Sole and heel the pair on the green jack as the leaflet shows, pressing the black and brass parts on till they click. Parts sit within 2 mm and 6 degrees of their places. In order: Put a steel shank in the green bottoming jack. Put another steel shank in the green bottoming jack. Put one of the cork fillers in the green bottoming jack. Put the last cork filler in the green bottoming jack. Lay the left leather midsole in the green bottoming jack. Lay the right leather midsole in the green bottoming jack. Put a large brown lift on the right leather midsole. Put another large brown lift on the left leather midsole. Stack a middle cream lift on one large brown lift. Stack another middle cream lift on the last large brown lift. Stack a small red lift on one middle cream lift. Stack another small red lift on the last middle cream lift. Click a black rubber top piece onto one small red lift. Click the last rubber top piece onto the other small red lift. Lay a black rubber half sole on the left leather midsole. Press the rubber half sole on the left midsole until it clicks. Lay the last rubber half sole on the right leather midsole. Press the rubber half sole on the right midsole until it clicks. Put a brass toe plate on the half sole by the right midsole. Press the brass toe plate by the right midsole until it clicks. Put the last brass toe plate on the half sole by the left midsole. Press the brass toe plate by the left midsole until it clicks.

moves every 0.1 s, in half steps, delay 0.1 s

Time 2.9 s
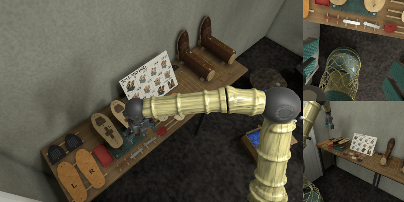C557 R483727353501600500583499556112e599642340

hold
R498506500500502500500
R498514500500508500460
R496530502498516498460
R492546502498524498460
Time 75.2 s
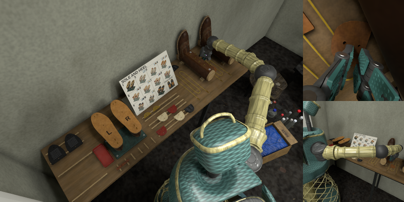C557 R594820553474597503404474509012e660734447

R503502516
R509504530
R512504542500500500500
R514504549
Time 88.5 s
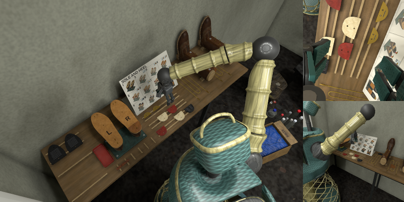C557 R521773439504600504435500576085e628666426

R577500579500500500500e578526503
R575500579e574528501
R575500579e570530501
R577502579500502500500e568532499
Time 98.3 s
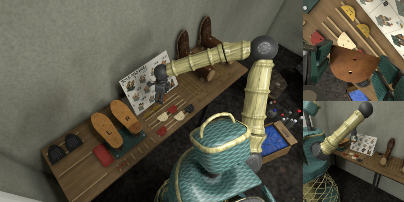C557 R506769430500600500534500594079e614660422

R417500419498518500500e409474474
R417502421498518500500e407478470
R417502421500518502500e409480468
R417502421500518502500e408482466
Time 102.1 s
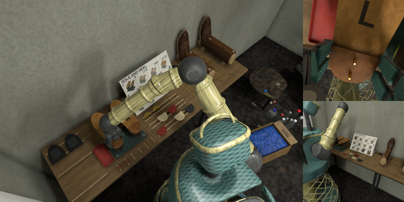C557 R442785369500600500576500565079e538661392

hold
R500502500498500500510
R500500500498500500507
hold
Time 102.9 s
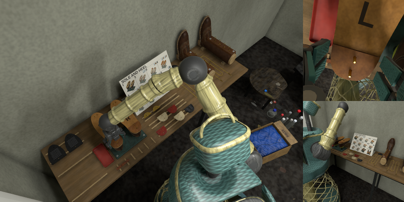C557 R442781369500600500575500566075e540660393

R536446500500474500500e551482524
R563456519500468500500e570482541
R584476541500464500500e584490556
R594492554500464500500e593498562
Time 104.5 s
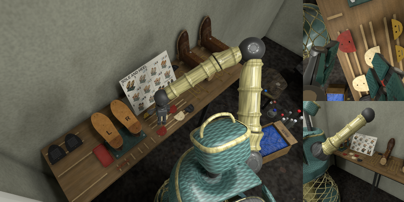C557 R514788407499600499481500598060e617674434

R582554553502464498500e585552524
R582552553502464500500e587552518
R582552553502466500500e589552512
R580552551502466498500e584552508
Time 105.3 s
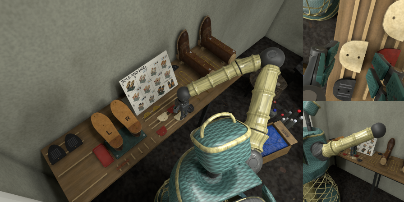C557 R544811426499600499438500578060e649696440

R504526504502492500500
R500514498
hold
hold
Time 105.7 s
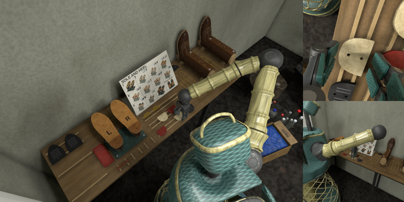C557 R545815427499600500435500576060e649698441

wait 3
R498498500
hold
R498500500
hold
hold
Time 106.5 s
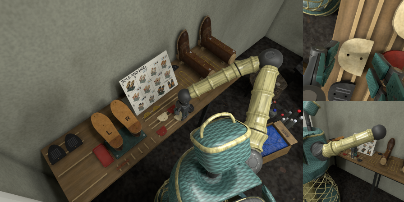C557 R545815427499600500435500576060e648698441

R500512498
R500524498
R500524500
R498516502
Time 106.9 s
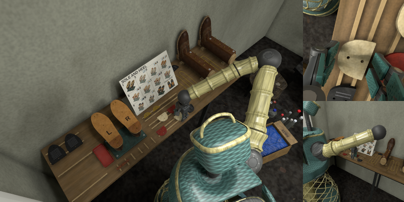C557 R545819427500600500435500576060e647699442

R498508500
hold
R500500498
R500500498500500498486
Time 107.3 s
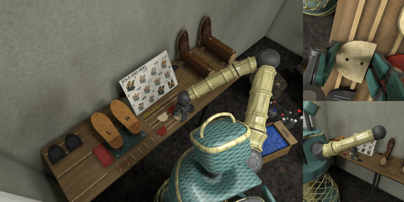C557 R545820427500600500435500576060e646700443

R500500500
R500500500500500500500
hold
hold
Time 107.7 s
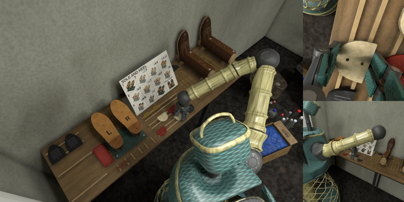C557 R545820427500600500435500576054e646699443

hold
R498486500e508500498
R496466498e512490492
R484444491e501472486
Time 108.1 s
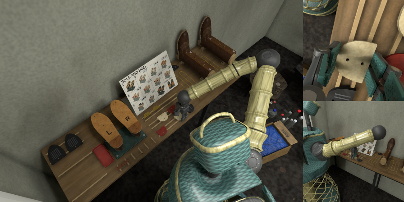C557 R545818427500600500435500576054e646699442

R467428483e485460485
R445424472e460454490
R428430463e436454495
R418438459e422456497
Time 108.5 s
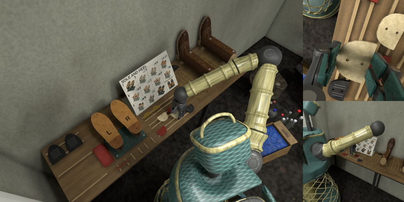C557 R534801421500600500435500576054e639689439

R414442458e420460495
R414442458e420462493
R414440458e421464489
R414442458e423466487
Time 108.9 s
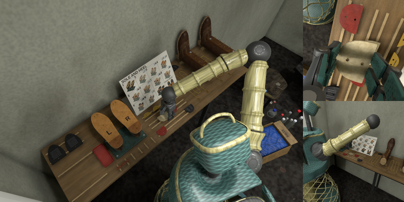C557 R516789413500600500435500576054e621680438

R414444458e423468485
R414446458e421470483
R412448456e419474481
R410454454e415478480
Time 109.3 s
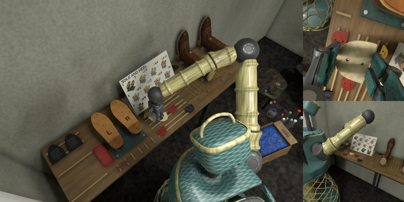C557 R497777403500600500435500576054e603674434

R408462454e413482478
R408472454e409488478
R412484454
R428508463498500502500
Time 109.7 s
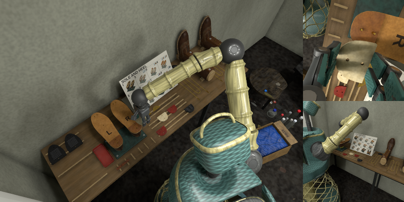C557 R479770395501600500435500576054e588671430

R451528474
R476532489
R494526498e486512505
R502514500e496510506
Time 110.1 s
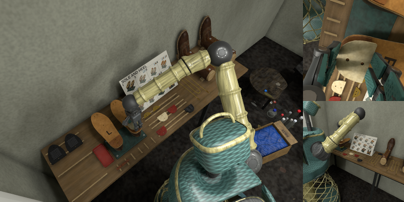C557 R470776390500600500435500576054e575672428

R502506500
hold
hold
R500504498
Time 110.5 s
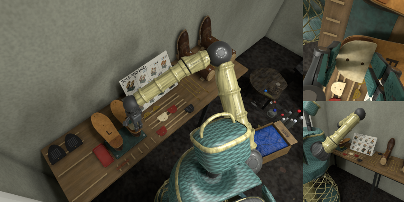C557 R470777390500600500435500576054e575673428

R500510498
R500512498
R500512500
R500518500
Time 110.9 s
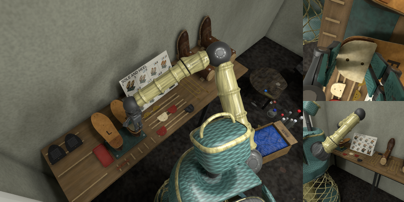C557 R470779390500600500435500576054e574673428

R498524500
R498518500
R500510498
R500504498
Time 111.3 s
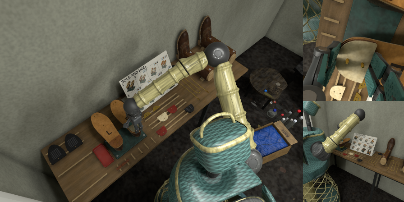C557 R470783390500600500435500576054e572674428

hold
hold
R500502500500500500510
R500500500500500500507
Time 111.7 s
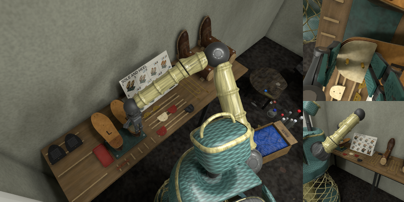C557 R470783390500600500435500576054e572674428

hold
R500494500
R500484500e508502504
R504470502
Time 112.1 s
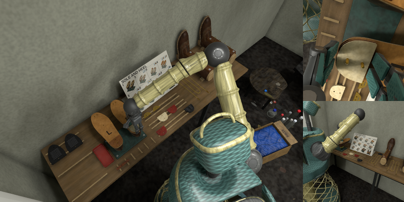C557 R470781390500600500435500576061e573674428

R521458517500502500500
R540456536
R558480558e579502523
R571510571498502500500e583518533
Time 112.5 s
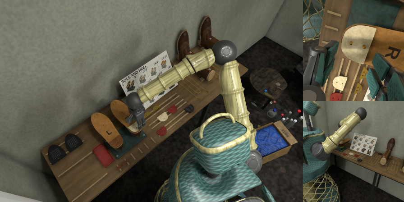C557 R478774397500600500436499577061e585672430

R575536571e579524533
R573548563e571526529
R570560555502502500500e563530525
R570568551e559532524
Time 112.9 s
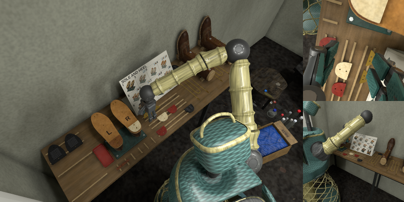C557 R492782410499600499437500577061e598676436

R570572547e555534524
R568572547500502498500e551536522
R562574543e545538522
R554576540502502500500e537538520
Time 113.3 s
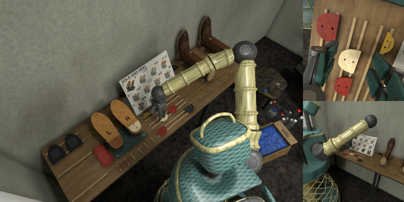C557 R509800421500600499438501578061e613686442

R539572528e519534517
R523562517e503528514
R510544506e492520510
R502528500e490514506
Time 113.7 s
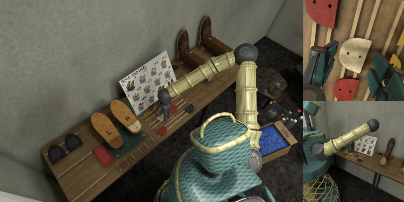C557 R515813425500600500438500579061e615692445

R500514500
hold
hold
hold
R500512500
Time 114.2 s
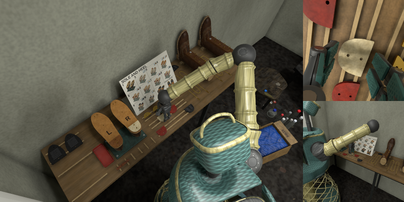C557 R515815426500600500438500579061e614694446

R500522500
R500522500
R500516500
R500510500
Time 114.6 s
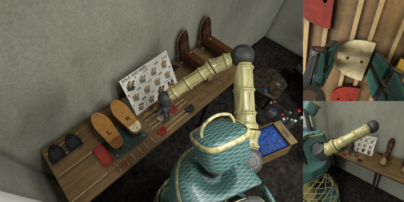C557 R515819426500600500438500579061e613695447

hold
hold
R500500498500502500485
hold
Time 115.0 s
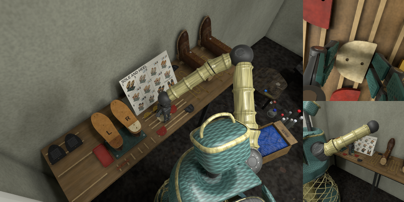C557 R515820426500600500438500579061e612696447

hold
hold
hold
hold
R500486500
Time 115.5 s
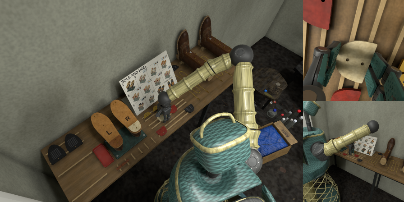C557 R515820425500600500439500579054e612696447

R498470500e512488495
R492446492e512478490
R481430485500498500500e503466482
R467420473e489460478
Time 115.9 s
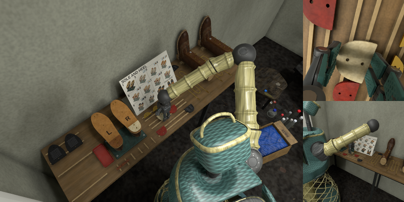C557 R514812425499600500439500579054e614693446

R454416462e475458477
R450416458e467458475
R448418456e465460475
R448420456498498500500e463462476
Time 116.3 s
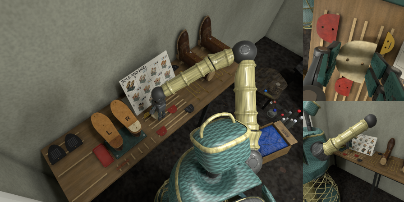C557 R504794417500600500438500579054e610683440

R446422454e459464474
R442426452e455468474
R438434449500498500500e447470474
R430446445e433474475
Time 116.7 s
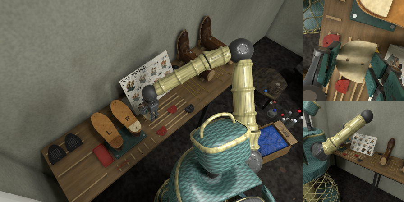C557 R492777407500600500437500578054e601675435

R423460439e423480473
R421478433e415486474
R419490433e411492472
R419496433498498500500e409496470
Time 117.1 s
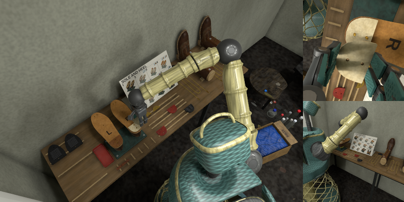C557 R474770392500600500437500578054e580670427

R419502433e409500468
R419502431e410502466
R419500431500498502500e412504462
R421500433e416506461
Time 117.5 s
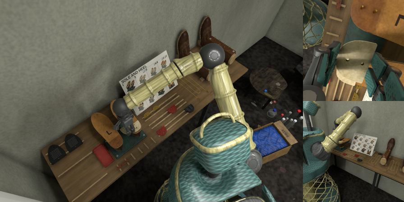C557 R456770378501600500436501577054e560670419

R427504439e424510463
R446520454
R465534471
R483532487
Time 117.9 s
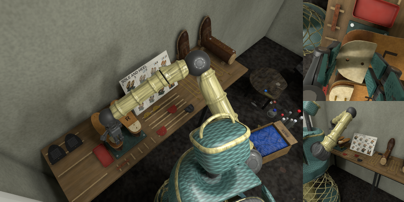C557 R443774367501600500436500576054e546673412

R496524496
R500514500
hold
hold
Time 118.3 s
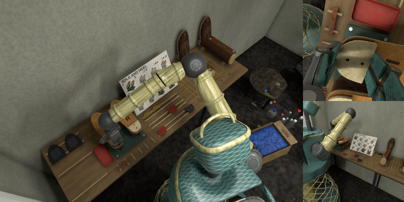C557 R443777367500600500436500576054e544674412

hold
hold
hold
R502500500
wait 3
R500502502
R500508502
